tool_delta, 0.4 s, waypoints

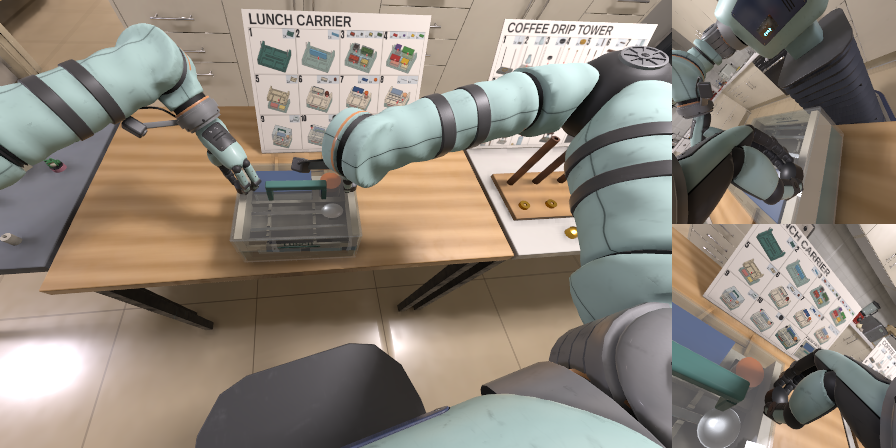R 52 381 319, 0 100 0, 23 0 97, 18, tips 14 23 104, 18 53 105, 4 54 105. L -156 381 300, 1 100 -1, -85 1 53, 19, tips 12 -23 104, 18 -54 105, 4 -55 105. Base. Camera 506, 6 86 50, 100 -7 0

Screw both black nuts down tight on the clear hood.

R499499500499500501501t500499500i500501500m500501500 L500499499500500501501t500501500i500499500m500499500 B500500500
